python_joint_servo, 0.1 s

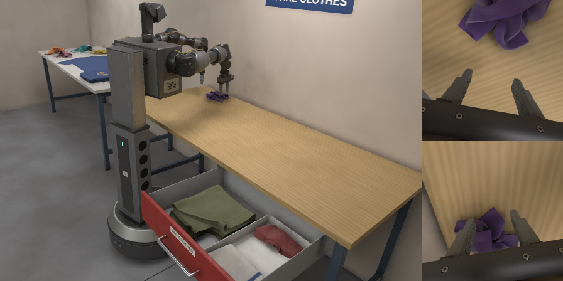R joints 93 -2 -112 43 -71 15 52, 679 -92 271, 10 3 -99, -99 6 -9, 58. L joints 100 -4 -126 44 -70 33 87, 668 111 308, 0 0 -100, -81 -59 0, 66. Torso joints 763. Base. Camera -1178 -1366 968, 72 53 -44, 61 -79 4
right.servo_j([1.625, -0.031, -1.956, 0.755, -1.245, 0.267, 0.902])
right.gripper.move(0.058)
left.servo_j([1.745, -0.072, -2.207, 0.769, -1.219, 0.575, 1.523])
left.gripper.move(0.066)
torso.move(0.763)
base.move(0.000, 0.000, 0.000)

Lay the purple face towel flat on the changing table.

right.servo_j([1.586, -0.074, -1.960, 0.625, -1.242, 0.318, 0.944])
right.gripper.move(0.061)
left.servo_j([1.747, -0.067, -2.202, 0.777, -1.219, 0.571, 1.525])
